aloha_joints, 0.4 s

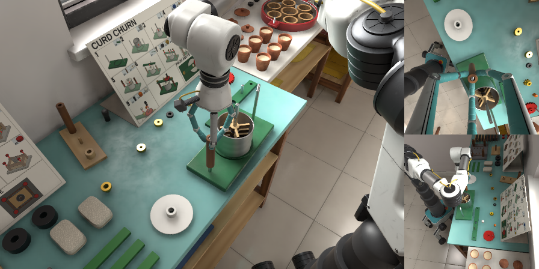R joints 66 94 -71 136 -94 85 -36, 274 -333 961, 0 -1 -100, -19 -98 1, 17, tips 0 -14 199, 14 9 199, -12 8 199. Torso joints 392. Base. Camera 401 134 1556, -14 -63 -76, -98 22 0
[1.153, 1.637, -1.237, 2.377, -1.643, 1.489, -0.630, 0.10, 0.000, -0.014, 0.199, 0.014, 0.009, 0.199, -0.012, 0.008, 0.199, 0.392, 0.000, 0.000, 0.000]

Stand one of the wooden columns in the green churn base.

[1.097, 1.628, -1.285, 2.369, -1.720, 1.414, -0.620, 0.01, 0.001, -0.005, 0.196, -0.006, -0.003, 0.190, 0.004, 0.003, 0.193, 0.392, 0.000, 0.000, 0.000]
